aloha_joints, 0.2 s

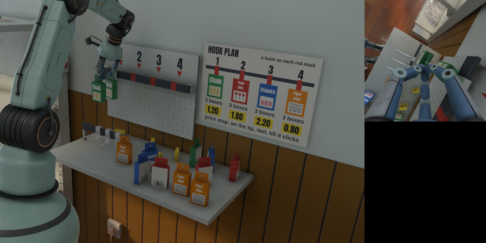R joints -14 14 87 22 68 6, 471 213 294, -2 38 -92, 100 1 -2, 0, tips 0 -9 147, 6 4 146, -7 3 146. Torso joints 280. Base. Camera -575 -799 626, 81 48 -34, 53 -85 6
[-0.250, 0.250, 1.515, 0.380, 1.195, 0.106, 0.00, 0.000, -0.009, 0.147, 0.006, 0.004, 0.146, -0.007, 0.003, 0.146, 0.280, 0.000, 0.000, 0.000]

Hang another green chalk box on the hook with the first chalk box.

[-0.239, 0.305, 1.430, 0.378, 1.225, 0.108, 0.00, 0.000, 0.003, 0.140, -0.004, -0.006, 0.139, 0.002, -0.006, 0.139, 0.280, 0.000, 0.000, 0.000]
